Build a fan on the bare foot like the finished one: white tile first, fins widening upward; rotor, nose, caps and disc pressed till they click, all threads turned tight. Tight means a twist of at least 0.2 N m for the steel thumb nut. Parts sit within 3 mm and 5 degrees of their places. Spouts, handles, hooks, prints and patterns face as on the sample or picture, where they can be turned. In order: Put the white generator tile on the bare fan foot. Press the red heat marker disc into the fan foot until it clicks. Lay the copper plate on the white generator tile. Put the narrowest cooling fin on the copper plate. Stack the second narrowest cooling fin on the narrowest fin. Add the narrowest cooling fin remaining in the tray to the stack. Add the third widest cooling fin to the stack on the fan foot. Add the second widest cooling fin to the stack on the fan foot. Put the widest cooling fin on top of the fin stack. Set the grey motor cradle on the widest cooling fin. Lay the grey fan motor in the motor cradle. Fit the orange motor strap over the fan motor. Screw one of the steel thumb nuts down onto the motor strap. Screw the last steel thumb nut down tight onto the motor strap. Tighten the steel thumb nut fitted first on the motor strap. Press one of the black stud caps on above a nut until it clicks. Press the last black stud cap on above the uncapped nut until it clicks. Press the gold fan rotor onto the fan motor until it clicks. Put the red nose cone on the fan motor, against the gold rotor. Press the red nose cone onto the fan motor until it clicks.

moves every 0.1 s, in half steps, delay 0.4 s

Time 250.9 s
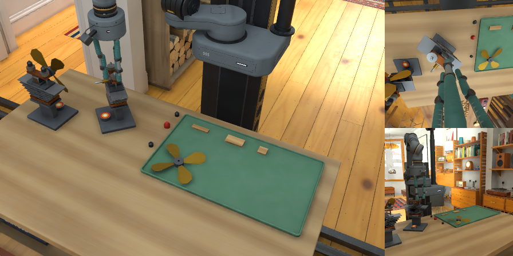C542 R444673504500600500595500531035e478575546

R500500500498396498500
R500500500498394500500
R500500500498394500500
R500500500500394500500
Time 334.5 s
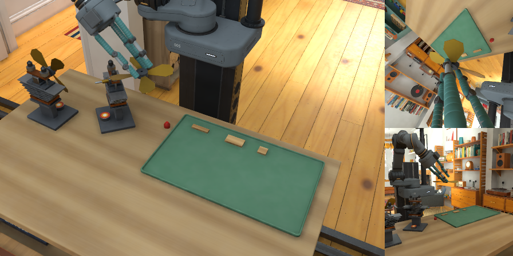C542 R471644470563571469436570531037e451582544

B500493500
B500492500
B500492500
B500491500
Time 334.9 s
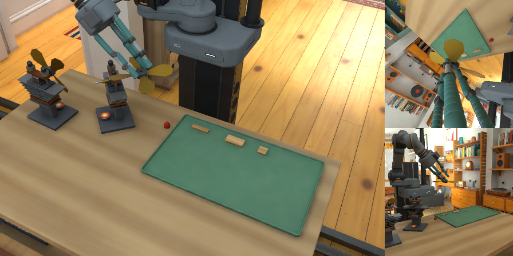C542 R470644470563571469436570531037e450582544

B500490500
B500490500
B500490499
B500491499
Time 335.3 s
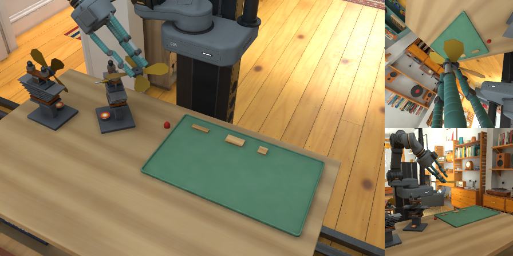C542 R467644471563571469436570531037e447582546

B500491500
B500491501
B500492500
B500494500
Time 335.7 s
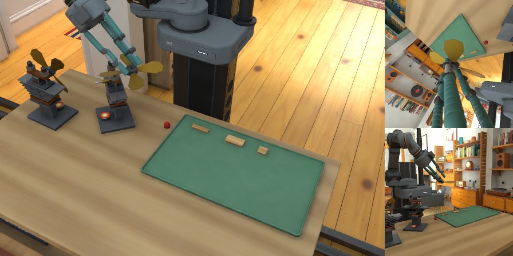C542 R462644474563571469436570531037e442582548

B500495500
B500496500
hold
hold
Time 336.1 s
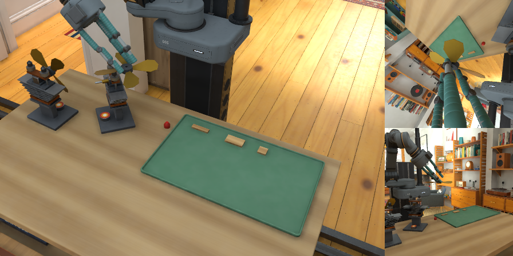C542 R459644475563571469436570531037e439582550

B500499500
B500496500
B500494500
B500492500
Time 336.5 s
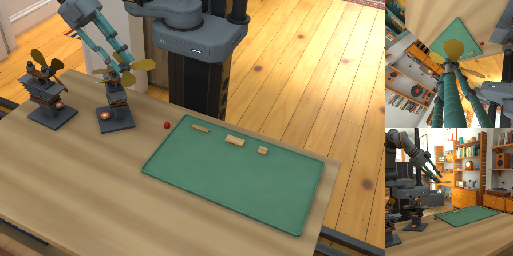C542 R458644476563571469436570531037e438582550

B500491500
B500490500
B500491500
B500492500
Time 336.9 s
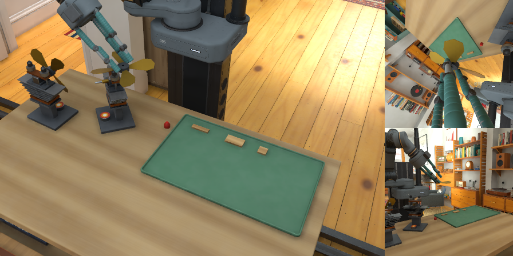C542 R456644477563571469436570531037e436582551

B500493500
B500494500
B500496500
hold
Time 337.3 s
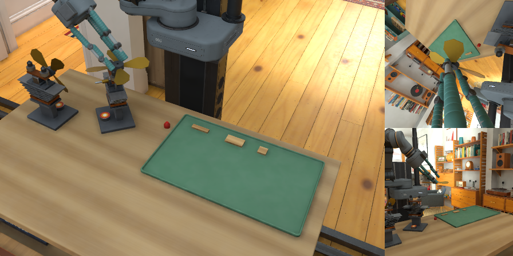C542 R453644478563571469436570531037e433582553

hold
hold
hold
hold
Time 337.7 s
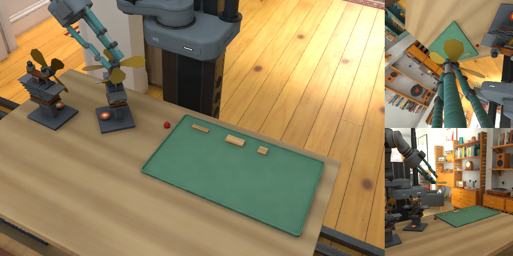C542 R451644479563571469436570531037e431582554

R491506507509506497500
R480514511519514493500
R469522517536526487500
R460528522553536486500
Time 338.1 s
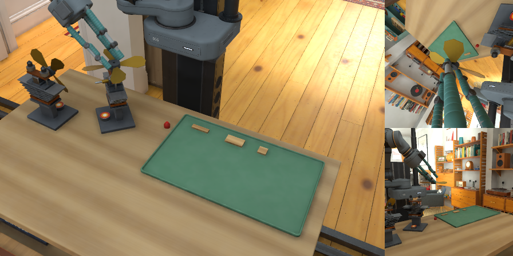C542 R451644479563571469436570531037e431582554

R460530524563544484500
R462530522569550484500
R464528523571552487500
R466526521570552491500
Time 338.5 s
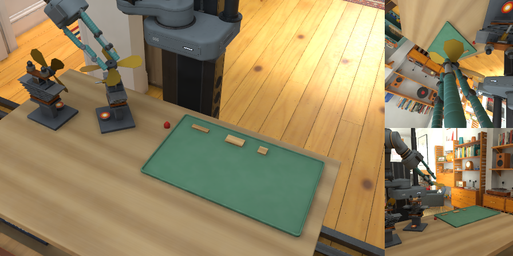C542 R447647482564572472444568548037e429583552

R469526519572552493500
R469526519574552495500
R467526519573552499500
R466526521571552501500
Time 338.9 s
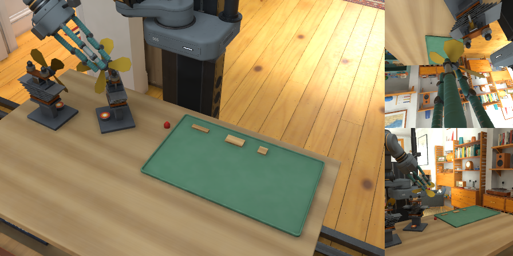C542 R438653487565574486478536591037e423587545

R466526523572552503500
R466526523572550507500
R466528521567546508500
R466528521561542510500
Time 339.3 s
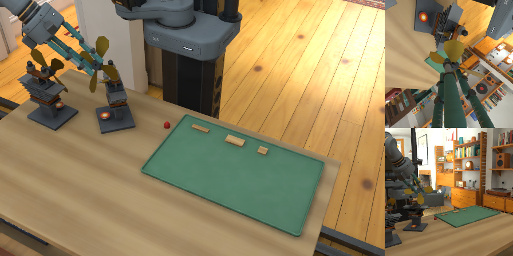C542 R430660492566575503523476594037e417594535

R467526519549534510500
R471522518539526508500
R478516513527518506500
R487512508516510504500
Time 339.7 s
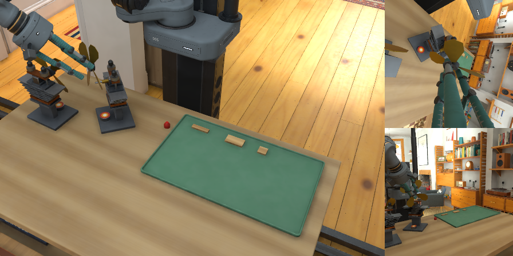C542 R423665497567573515552440561037e413600529

R493506505
R498502502502500500500
hold
R500500500500500500500
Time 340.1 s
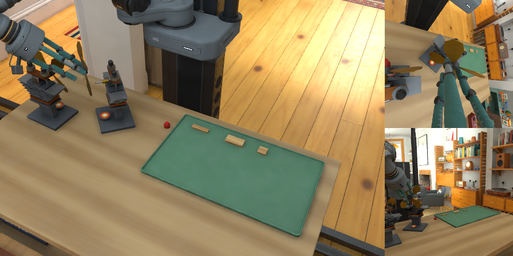C542 R417670501567571523565429527037e409607525

hold
hold
hold
hold
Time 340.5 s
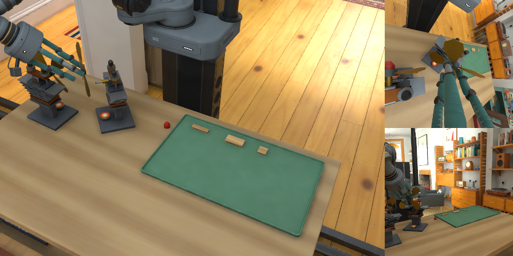C542 R416671501567571524566429524037e408608524

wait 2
R504516501e497510508
R510534504e498510512
R511550506498502500500
R514556504
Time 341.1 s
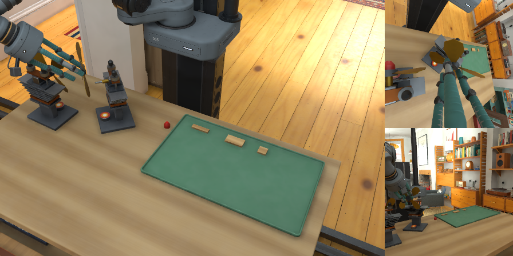C542 R416671501566571524567429524037e408608524

R512546504
R506528503498502502500
R502512502
hold
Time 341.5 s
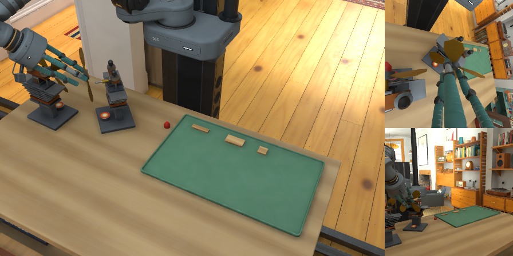C542 R418679502567570524566429524037e407611526

hold
hold
hold
hold
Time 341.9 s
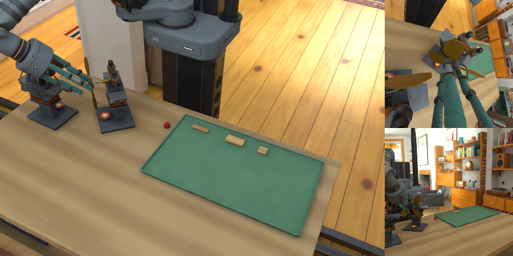C542 R420685503567571522567430524037e407611527

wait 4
R502500500
R506500501500500498500
R506500501
R506500503
R508500503
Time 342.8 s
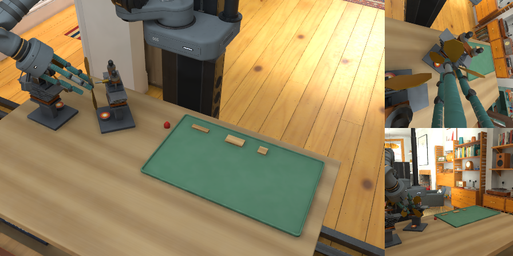C542 R420685503567571522567430524037e407611527

R510500504
R510500504
R510500504
R512500504
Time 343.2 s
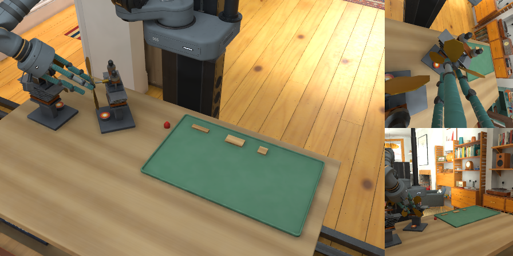C542 R421685503567571522566429524037e408610527

R512500504
R512500504
R512500504
R510500504
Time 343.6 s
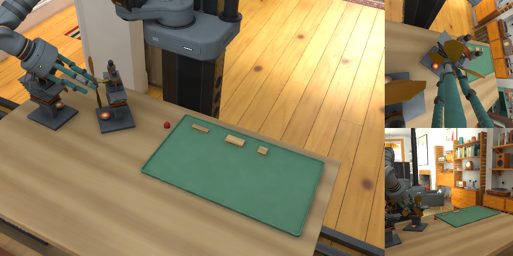C542 R423685504567571522566429524037e409609528

R510500504
R512500504
hold
R500500500
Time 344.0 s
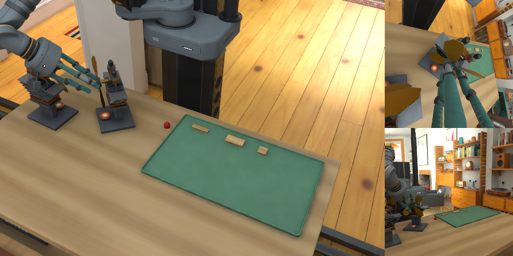C542 R426685505567571522566429524037e410607529

hold
hold
hold
hold
